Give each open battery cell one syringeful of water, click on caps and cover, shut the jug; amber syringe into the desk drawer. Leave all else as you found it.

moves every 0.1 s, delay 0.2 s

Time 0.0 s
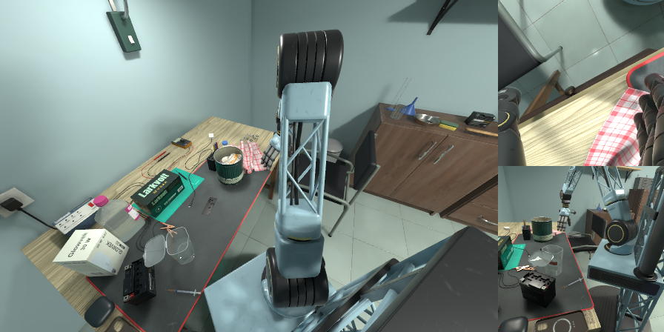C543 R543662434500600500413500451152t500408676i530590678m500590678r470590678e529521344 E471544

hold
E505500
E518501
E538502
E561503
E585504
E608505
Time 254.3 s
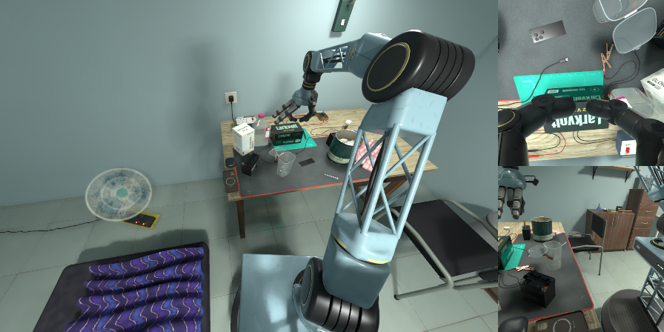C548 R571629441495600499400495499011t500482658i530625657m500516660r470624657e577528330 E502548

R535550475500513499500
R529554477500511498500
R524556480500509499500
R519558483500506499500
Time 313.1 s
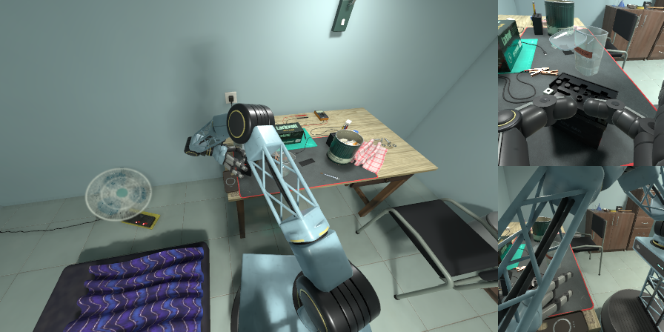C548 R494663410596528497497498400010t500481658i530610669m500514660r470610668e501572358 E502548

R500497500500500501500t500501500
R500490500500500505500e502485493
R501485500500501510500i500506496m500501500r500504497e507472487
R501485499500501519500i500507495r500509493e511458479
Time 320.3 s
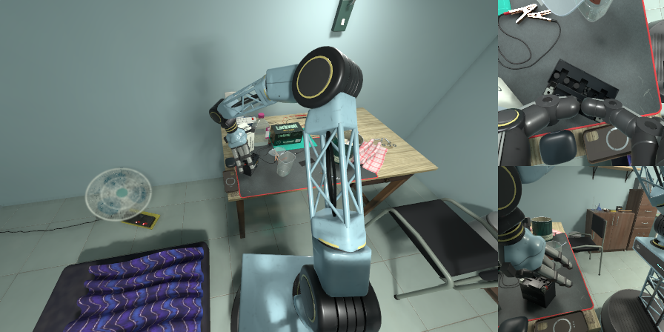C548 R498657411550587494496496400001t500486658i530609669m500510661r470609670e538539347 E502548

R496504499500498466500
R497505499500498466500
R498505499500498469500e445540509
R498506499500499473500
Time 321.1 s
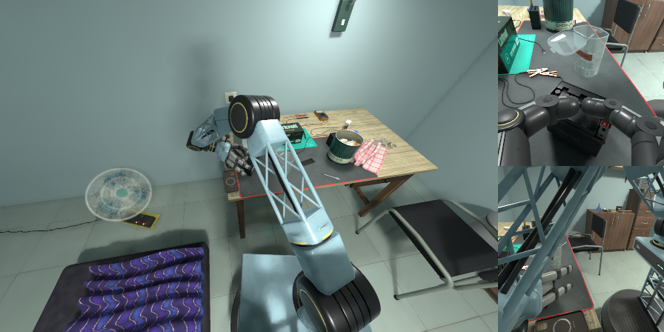C548 R498660410595531496496498400001t500486658i530609669m500510661r470609670e503566355 E502548

hold
hold
hold
hold
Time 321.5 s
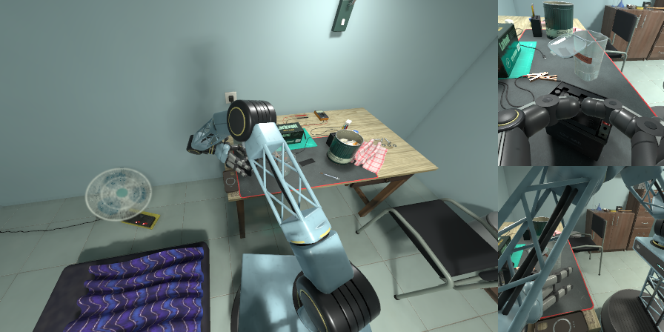C548 R498660410596528496496498400001t500486658i530609669m500510661r470609670e502568356 E502548

hold
R500501500
R500502500
R500502500
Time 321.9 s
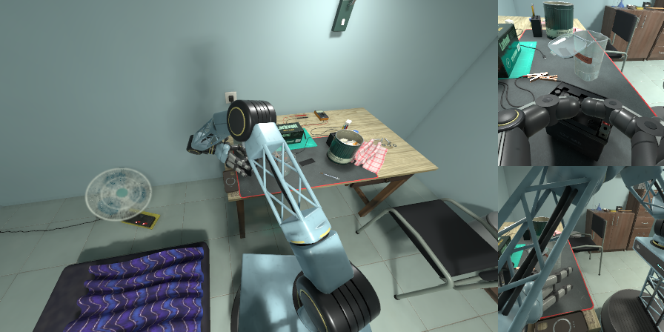C548 R498660410596528496496498400001t500486658i530609669m500510661r470609670e502568357 E502548

R499502500
R499502500
R499502500
R500502499
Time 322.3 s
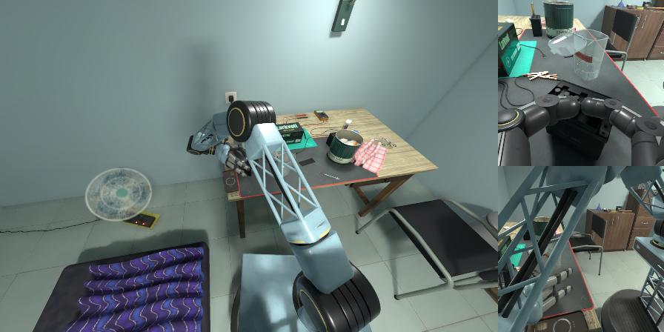C548 R497661410596528496496498400001t500486658i530609669m500510661r470609670e501569357 E502548

R500502499
R499503500
R500500500
R501499500
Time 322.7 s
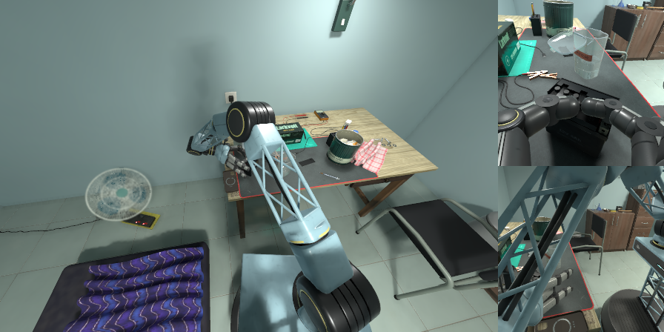C548 R497662410596528496496498400001t500486658i530609669m500510661r470609670e501570357 E502548

hold
hold
hold
hold
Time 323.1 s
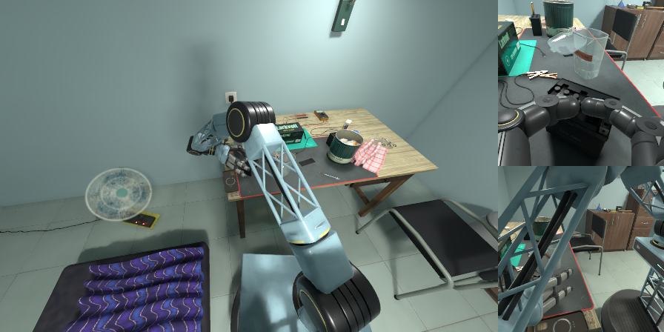C548 R497662410596528496496498400001t500486658i530609669m500510661r470609670e501569357 E502548

R499500500
R498500500
R497500500e501503502
R497500500e503504504
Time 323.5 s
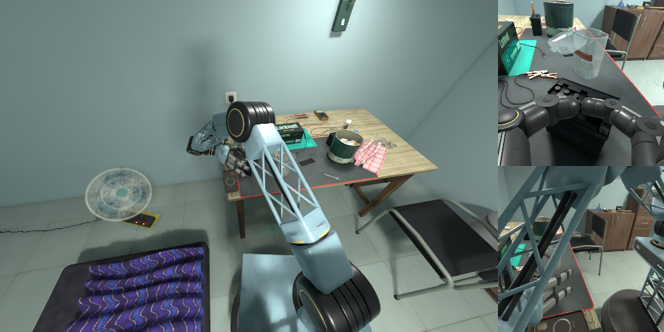C548 R497662410596528496496498400001t500486658i530609669m500510661r470609670e501570357 E502548

R498501500e503504504
R497501500
hold
R498501500
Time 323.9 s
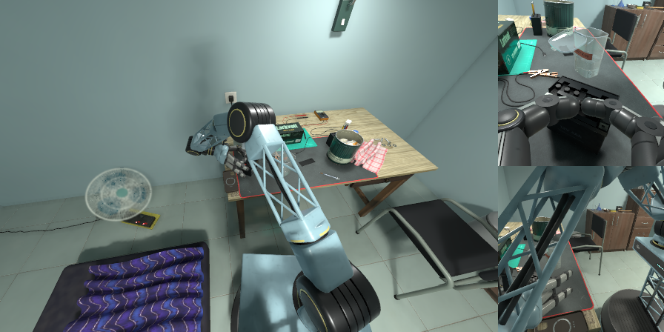C548 R496662410596528496496498400001t500486658i530609669m500510661r470609670e502571358 E502548

hold
hold
hold
Rt500502499m500496498r500505496
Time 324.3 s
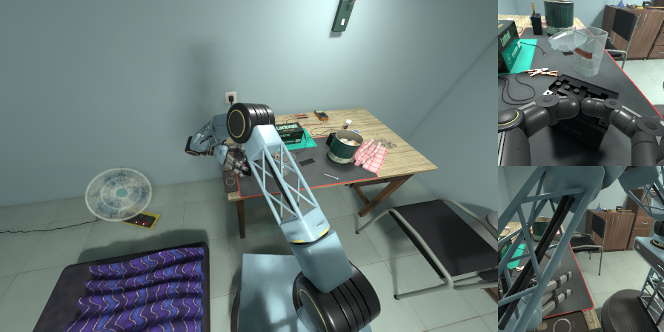C548 R495662410596528496496498400001t500486658i530609669m500510661r470609670e501571358 E502548

Rt500501499m500499499r500502499
Rt500499500m500501500r500501500
hold
Rt500498500m500501500
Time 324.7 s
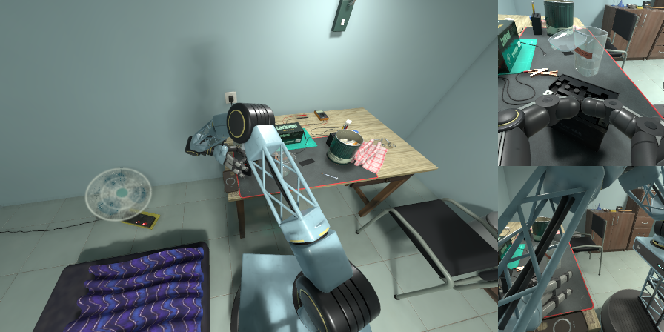C548 R495662410596528496496498400001t500486658i530609669m500511661r470609669e501571358 E502548

Rt500496500i500507495m500505500r500507495
Rt500495500i500511492m500506500r500512491
Rt500497500i500511492r500510492
Ri500508494m500503499r500509492
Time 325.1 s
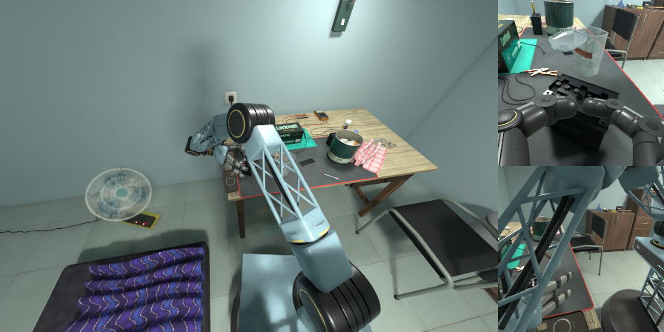C548 R495662410596528496496498400009t500482658i530614665m500515661r470614666e501571358 E502548

Ri500506496m500501499r500506494
Ri500504497r500505496
hold
Rr500501499
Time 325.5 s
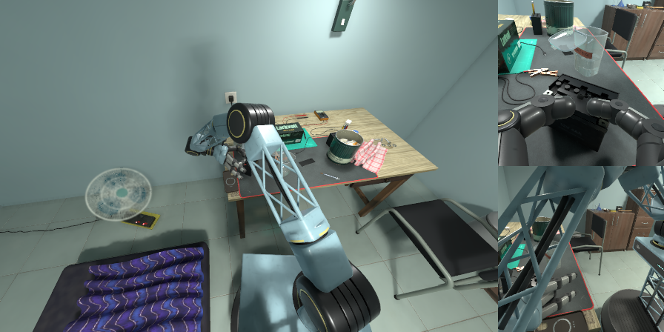C548 R495662410596528496496498400013t500481658i530624658m500517660r470623658e501571358 E502548

hold
Rr500501499
Rr500504496
hold
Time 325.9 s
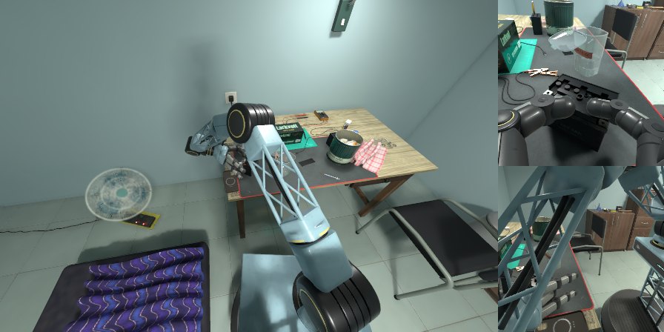C548 R495662410596528496496498400013t500481658i530625657m500517660r470621660e501571358 E502548

hold
R500492500500500501500r500503498
R500486500500500504500e503484492
R501485500500500511500e508472487
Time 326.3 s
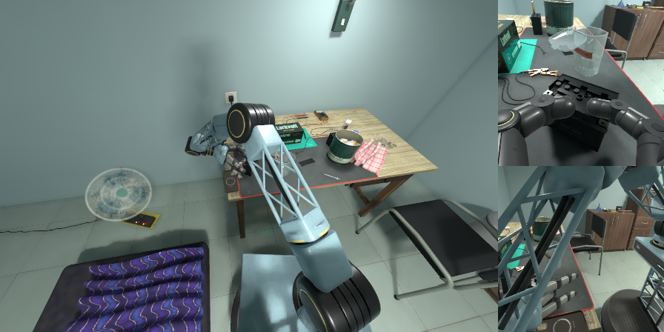C548 R495662410596528496496498400013t500481658i530625657m500517660r470623659e502571358 E502548

R503491500500501518500e513463483
R504493500500501526500e529455483
R505494500501501531500
R506494500501501534500
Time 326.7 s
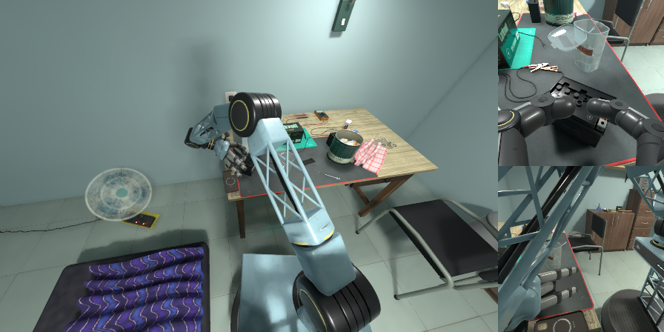C548 R496658410587549496496498400013t500481658i530625657m500517660r470625657e507557352 E502548

R506495500500502534500
R505496500500502533500
R506497500500501531500
R505498500500501530500
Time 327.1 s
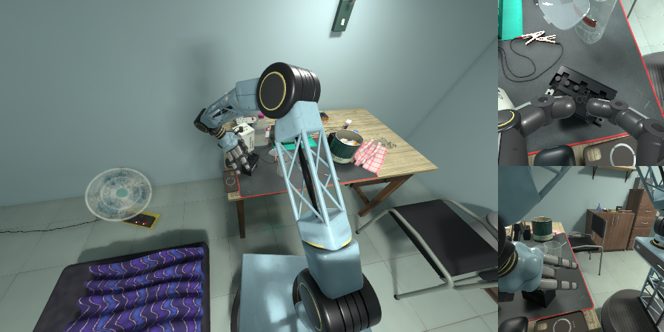C548 R497657410558582495496497400013t500481658i530625657m500517660r470625657e529540345 E502548

R505499500500501528500
R506499501500501527500
R506500500500501526500
R506500500500501525500
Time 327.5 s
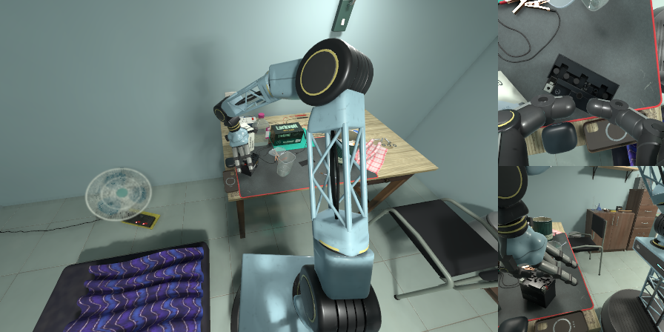C548 R498657410523597496496496400013t500481658i530625657m500517660r470625657e548531339 E502548

R505501500500501524500
R505501500500501524500
R505503500499500525500e545502493
R505503500499500526500e542503493
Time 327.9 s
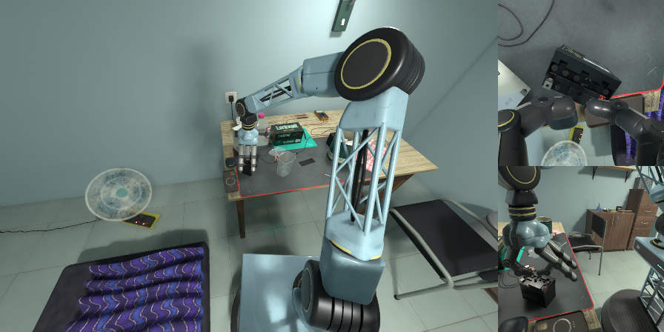C548 R499657410491600496496496400013t500481658i530625657m500517660r470625657e566529334 E502548

R504504500500501523500e540506496
R505504500500501518500e539511501
R503504500500500511500
hold
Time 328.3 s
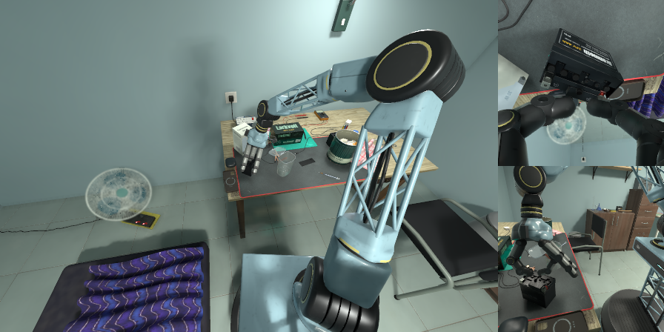C548 R500658411462593497496495400013t500481658i530625657m500517660r470625657e581531333 E502548

R499500499500500502500
hold
hold
R500505501
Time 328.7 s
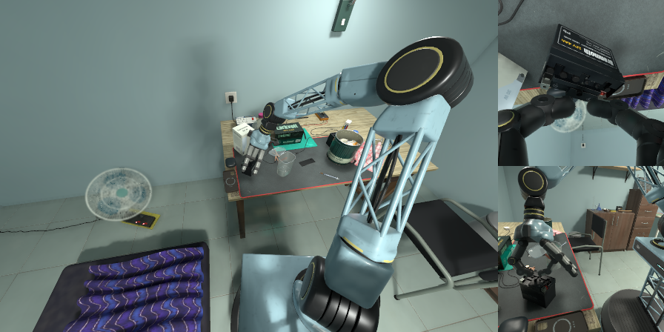C548 R500658410458591497496495400013t500481658i530625657m500517660r470625657e584532333 E502548

R500509501
R501511501
R501510500e506507506
hold
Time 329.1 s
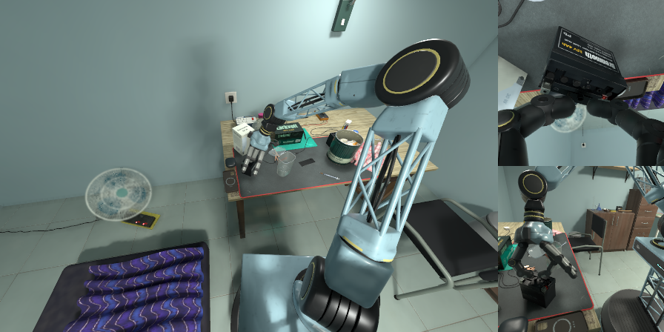C548 R500661411458591497496495400013t500481658i530625657m500517660r470625657e585534335 E502548

hold
hold
hold
R500501500
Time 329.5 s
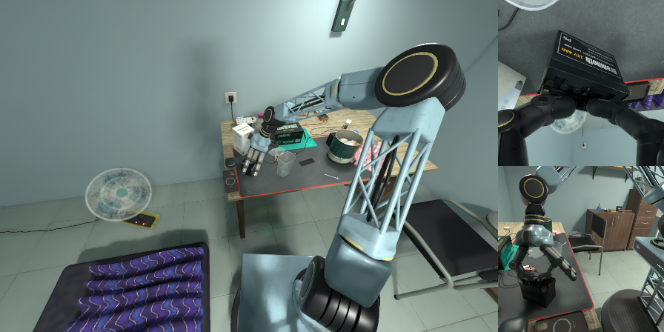C548 R500663411458591497496495400013t500481658i530625657m500517660r470625657e586535336 E502548

hold
Rt500502500m500498500
Rt500505500m500495500
hold
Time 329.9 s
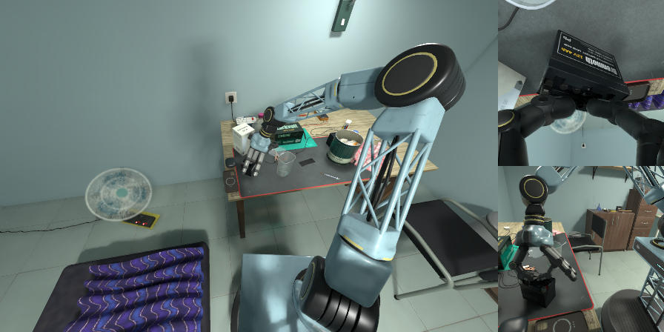C548 R500663411458591497496495400012t500481658i530625657m500517660r470625657e586535336 E502548

Rt500504500m500495500
Rt500504500m500495500
Rt500504500m500495500
Rt500499499m500499499
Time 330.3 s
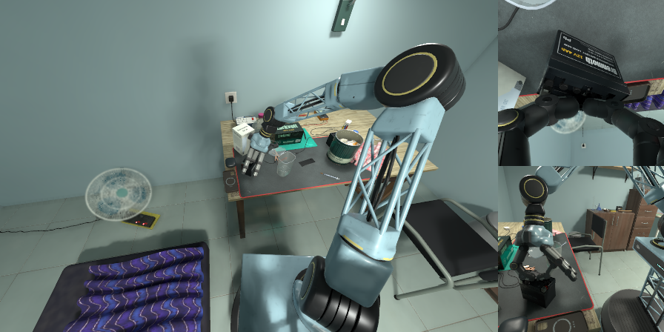C548 R500663411458591497496495400002t500486658i530625657m500511660r470625657e586535336 E502548

R500499500t500501498i500498501m500496497r500497503
R500498500i500495504r500493506
R500496500t500502499i500493506r500493506
R500496500i500492506r500492506e495495497
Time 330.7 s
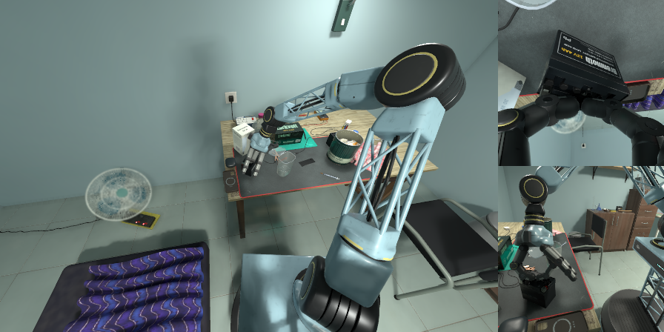C548 R500662411458591497496495400001t500486658i530622659m500510660r470622659e586535335 E502548

R500497500i500492506r500493505e494496497
Ri500494504r500493505
Ri500494504r500494504
hold
